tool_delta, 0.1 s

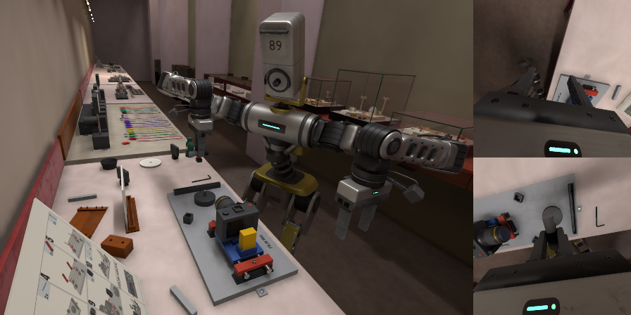R -105 319 805, 0 100 0, -45 0 89, 21. L 285 346 464, 0 100 0, -89 0 -45, 64. Base. Camera 1354, 3 38 92, 100 -7 0

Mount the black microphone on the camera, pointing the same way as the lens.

R497450493500500465490 L500500500500500500500 B500500500
